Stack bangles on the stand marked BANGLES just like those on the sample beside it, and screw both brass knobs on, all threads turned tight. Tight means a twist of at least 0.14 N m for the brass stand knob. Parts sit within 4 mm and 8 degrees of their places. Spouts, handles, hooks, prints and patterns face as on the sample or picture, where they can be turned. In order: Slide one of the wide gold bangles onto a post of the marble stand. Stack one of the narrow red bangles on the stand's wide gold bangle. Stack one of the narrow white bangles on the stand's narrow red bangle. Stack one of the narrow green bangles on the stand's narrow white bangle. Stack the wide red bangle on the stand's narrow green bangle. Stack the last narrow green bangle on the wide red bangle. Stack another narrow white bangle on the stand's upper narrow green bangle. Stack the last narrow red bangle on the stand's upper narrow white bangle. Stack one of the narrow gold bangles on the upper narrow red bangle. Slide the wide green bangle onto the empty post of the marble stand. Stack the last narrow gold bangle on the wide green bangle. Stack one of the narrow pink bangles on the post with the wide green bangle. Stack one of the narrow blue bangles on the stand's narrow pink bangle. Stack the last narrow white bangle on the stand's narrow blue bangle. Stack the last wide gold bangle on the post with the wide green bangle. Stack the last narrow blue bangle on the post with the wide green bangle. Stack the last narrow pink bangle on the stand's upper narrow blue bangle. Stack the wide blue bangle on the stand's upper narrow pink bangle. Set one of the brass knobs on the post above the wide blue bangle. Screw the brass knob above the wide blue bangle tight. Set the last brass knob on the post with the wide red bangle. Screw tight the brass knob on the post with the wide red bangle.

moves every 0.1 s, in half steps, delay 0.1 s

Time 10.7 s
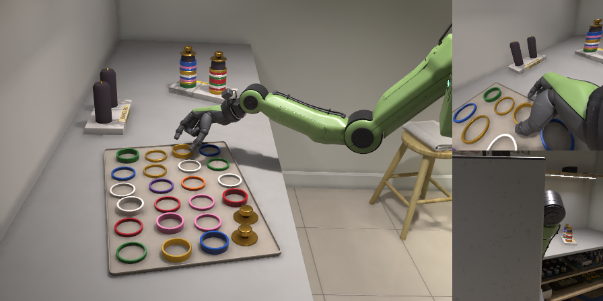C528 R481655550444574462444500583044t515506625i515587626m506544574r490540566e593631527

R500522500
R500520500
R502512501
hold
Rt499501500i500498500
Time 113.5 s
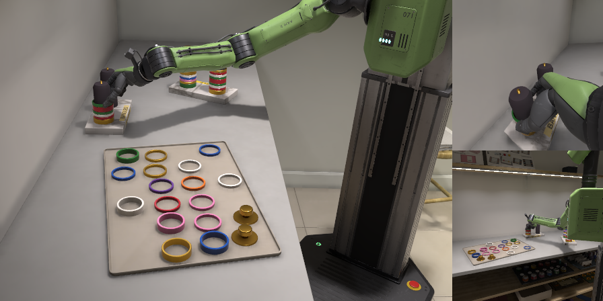C528 R420642589437574475463500593037t515510625i515580626m506543571r490540563e519611621

Rt500501500i500499500
Rt500499500i500501500
Rt500498500i500502500
Rt500496500i500504500
Rt500495500i500506500
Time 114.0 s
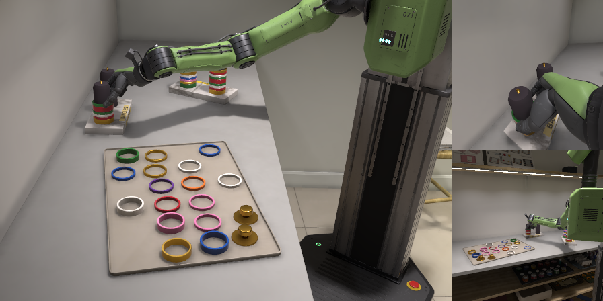C528 R421642589437574475463500593038t515509625i515581626m506543571r490540563e520611621

Rt500498500i500506500m500500502r500500502
Rm500500503
Rr500500502
hold
Rm500500501r500500501
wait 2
R512490503500506500500t499501500i500499500
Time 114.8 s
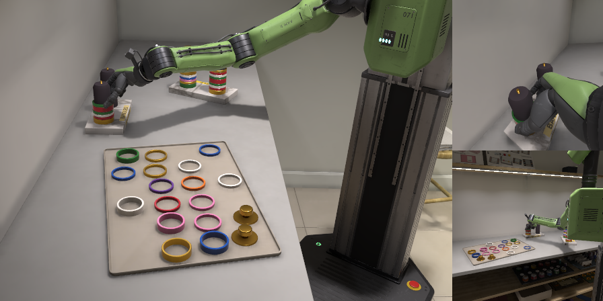C528 R421642589437574475463500593045t515506625i515588626m506543574r490540566e520611621

R523478505500514500500i500498500m500500498r500500499
R533468510500518500500i500499500m500501500r500499500
R538466511502520500500t500501500i500499500m500500499r500500499
R542468506509510498500i500499500m500500501r500500501
R542472497515498497500i500498500m500500499r500501499
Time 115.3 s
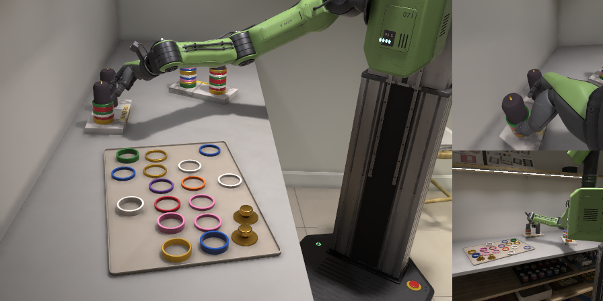C528 R427636591434574483475500597044t515506625i515587626m506544573r490540565e519610623

R547482484517484496500m500500498
R552490469520474492500t500499500i500502500m500500501r500500501
R557498458518470492500i500502500
R559504450514466493500
R560508444512466493500
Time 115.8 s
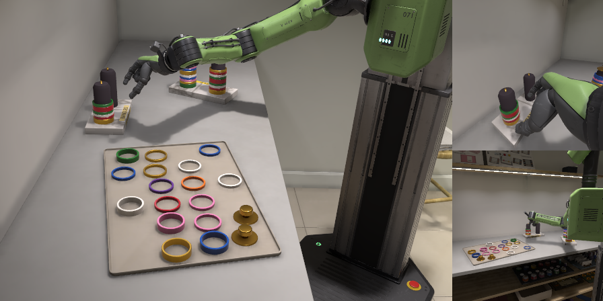C528 R441631585440579486460486590044t515506625i515587626m506544574r490540566e521609629

R561508442510464492500
R563510441506464493500
R566512439503464495500
R568512440501464494500
R568512438499462494500
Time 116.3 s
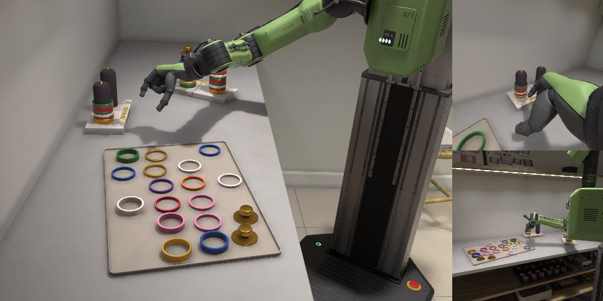C528 R459634570452584474431482571044t515506625i515587626m506544574r490540566e526614632

R568514436497462495500
R572514437495464495500
R574512437493464496500
R575512435491464496500
R579514436489464495500
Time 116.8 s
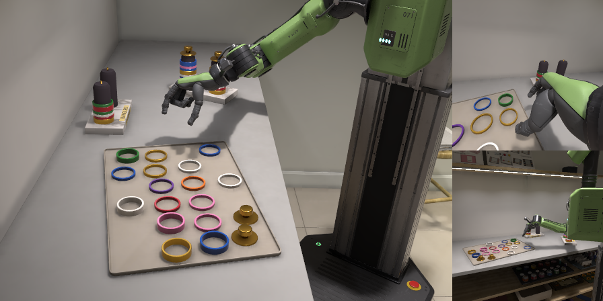C528 R479637552467584457411487543044t515506625i515587626m506544574r490540566e534622631

R581516435485466494500
R581518435483468494500
R583520435483470494500
R580526439483472494500
R572532445485476492500
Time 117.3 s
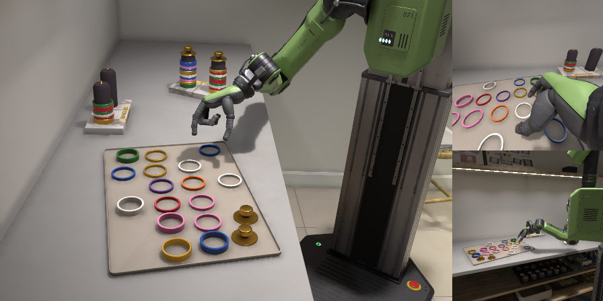C528 R501641534487578439401495514044t515506625i515587626m506544574r490540566e549635626

R552536463491484494500
R530534478497490497500
R512520491
hold
R502502500500500500500
